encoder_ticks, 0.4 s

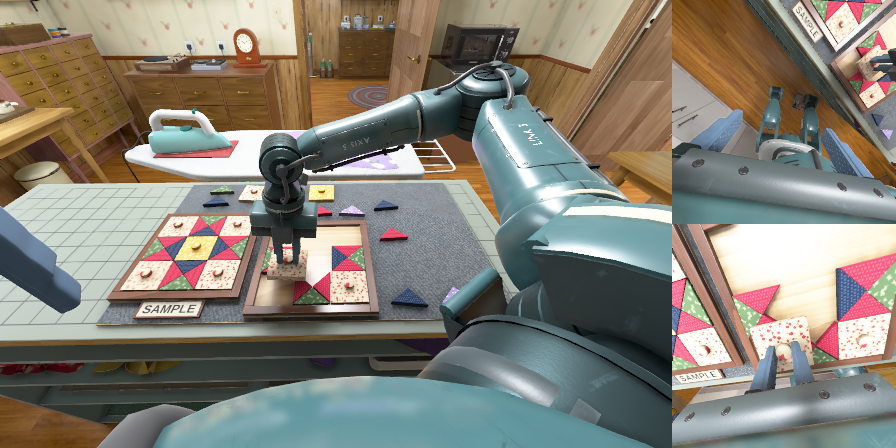R joints 102 45 -109 113 -83 73 99, 413 -153 82, -2 10 -99, -56 -82 -7, 20. L joints 146 37 -100 120 -40 90 -101, 269 106 332, 0 0 -100, 0 -100 0, 110. Torso joints 396. Base. Head -35 43. Camera 97 -48 469, 60 -42 -68, -58 -82 0
3207,2558,812,3330,1108,2873,3177,20,3704,2465,910,3414,1592,3073,904,110,396,0,0,2048,1648,2537

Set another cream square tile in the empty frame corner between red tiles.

3185,2483,818,3335,1088,2847,3261,17,3704,2465,910,3412,1593,3074,903,110,395,0,0,2048,1649,2537
